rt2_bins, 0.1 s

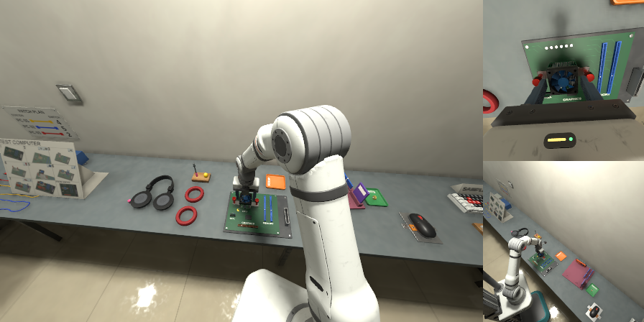R 417 348 82, -1 -1 -100, 31 -95 1, 67. Head 24 43. Camera 0 184 735, 67 30 -68, 41 -91 0

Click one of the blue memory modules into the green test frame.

0 135 120 136 128 128 128 100 128 128
